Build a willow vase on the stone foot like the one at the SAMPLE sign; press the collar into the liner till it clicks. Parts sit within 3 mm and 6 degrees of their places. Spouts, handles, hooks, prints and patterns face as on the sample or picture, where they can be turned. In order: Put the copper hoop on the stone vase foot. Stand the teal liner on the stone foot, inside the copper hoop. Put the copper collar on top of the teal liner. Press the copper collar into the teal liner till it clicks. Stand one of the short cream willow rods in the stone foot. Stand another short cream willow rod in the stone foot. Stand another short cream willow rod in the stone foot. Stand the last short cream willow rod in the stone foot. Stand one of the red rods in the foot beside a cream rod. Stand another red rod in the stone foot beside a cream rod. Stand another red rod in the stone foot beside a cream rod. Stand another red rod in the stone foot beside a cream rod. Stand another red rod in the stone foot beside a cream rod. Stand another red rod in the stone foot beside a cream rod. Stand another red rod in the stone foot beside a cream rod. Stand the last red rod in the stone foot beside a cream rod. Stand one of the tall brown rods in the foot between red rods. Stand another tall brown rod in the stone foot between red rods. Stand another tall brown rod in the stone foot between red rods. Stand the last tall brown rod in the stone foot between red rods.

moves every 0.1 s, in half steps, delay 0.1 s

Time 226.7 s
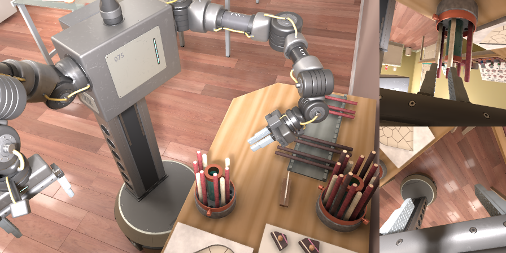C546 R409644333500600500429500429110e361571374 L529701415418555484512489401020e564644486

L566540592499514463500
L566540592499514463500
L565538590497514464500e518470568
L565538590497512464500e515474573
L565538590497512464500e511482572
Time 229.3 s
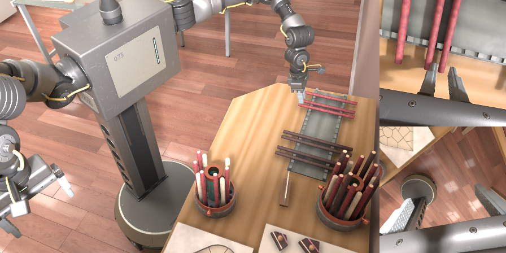C546 R409644333500600500429500429110e361571374 L597741504522597489455500411020e566642561

L500530500
L500532500
L500526500
L500518500
L499510498
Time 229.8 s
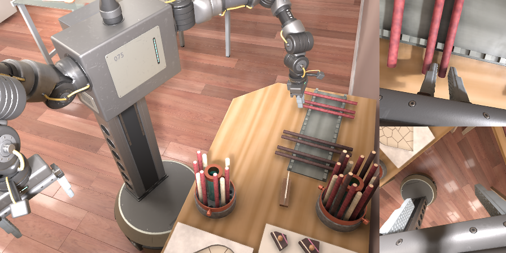C546 R409644333500600500429500429110e361571374 L597748504521597489455500411020e566644559

hold
L500502500
L501500502500500500479
hold
hold
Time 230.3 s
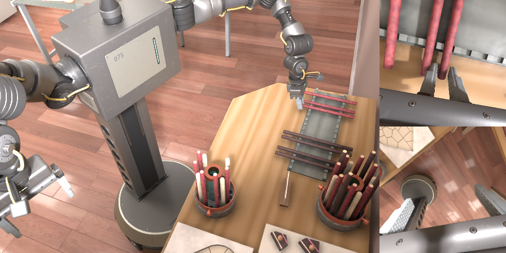C546 R409644333500600500429500429110e361571374 L597750504521597489455500411020e567645558

hold
hold
hold
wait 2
L500480500
L498462499
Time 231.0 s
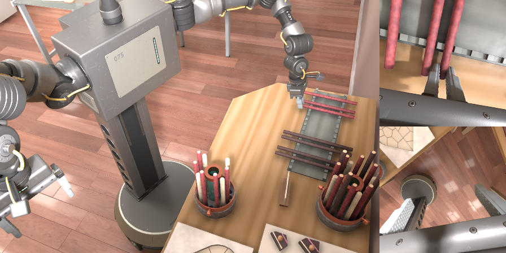C546 R409644333500600500429500429110e361571374 L597749504521597489455500411012e566645558

L487454491501500504500
L476454481503498510500
L457448464503496518500
L439440450504494524500
L427438441506492530500
